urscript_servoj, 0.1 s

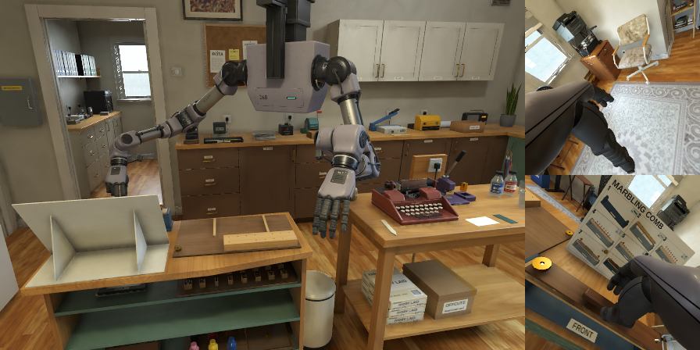R joints 1 52 79 83 -61 -58, 430 -537 996, 0 0 -100, 77 64 0, 32, tips 15 24 124, 23 70 125, 5 71 125, -11 40 66, -27 38 60. L joints 6 21 119 18 -86 10, 488 350 1125, 0 0 -100, -100 0 0, 96, tips 15 12 123, 26 -105 124, 5 -106 125, -16 -106 122, -40 -102 103. Torso joints 666. Base. Camera 1196 568 1478, -83 -48 -30, -50 87 -1
servoj([0.0098, 0.9008, 1.3786, 1.4461, -1.0629, -1.0141]) # right
rq_move(171) # right
set_thumb([0.015, 0.024, 0.124]) # right
set_index([0.023, 0.070, 0.125]) # right
set_middle([0.005, 0.071, 0.125]) # right
set_ring([-0.011, 0.040, 0.066]) # right
set_little([-0.027, 0.038, 0.060]) # right
servoj([0.0994, 0.3729, 2.0730, 0.3176, -1.4964, 0.1781]) # left
rq_move(0) # left
set_thumb([0.015, 0.012, 0.123]) # left
set_index([0.026, -0.105, 0.124]) # left
set_middle([0.005, -0.106, 0.125]) # left
set_ring([-0.016, -0.106, 0.122]) # left
set_little([-0.040, -0.102, 0.103]) # left
set_torso([0.666])
set_base([0.000, 0.000, 0.0000])

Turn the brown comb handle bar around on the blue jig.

servoj([0.0363, 0.8577, 1.3243, 1.4213, -1.0684, -1.0574]) # right
rq_move(183) # right
set_thumb([0.015, 0.027, 0.124]) # right
set_index([0.022, 0.067, 0.125]) # right
set_middle([0.005, 0.067, 0.125]) # right
set_ring([-0.011, 0.040, 0.067]) # right
